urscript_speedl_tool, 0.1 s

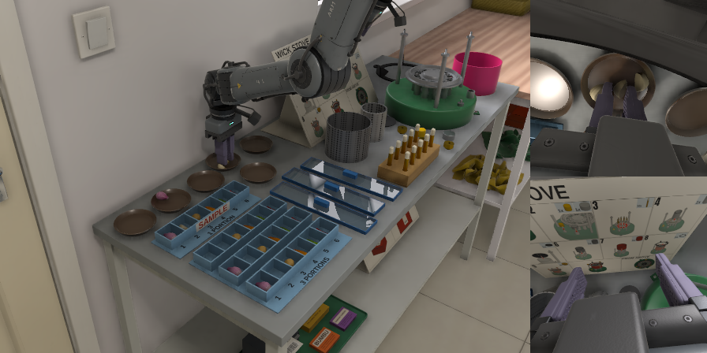R 253 483 1504, -34 87 35, 53 -12 84, 94. L -106 717 1228, 0 100 0, 55 0 83, 18. Base. Camera 739, 0 53 84, 100 0 0

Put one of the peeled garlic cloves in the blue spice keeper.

speedl(in_tool([0.000, 0.000, 0.000, 0.00, 0.00, 0.00]), a=5) # right
rq_move(0) # right
speedl(in_tool([0.000, 0.000, 0.000, 0.00, 0.00, 0.00]), a=5) # left
rq_move(207) # left
set_base([0.000, 0.000, 0.00])
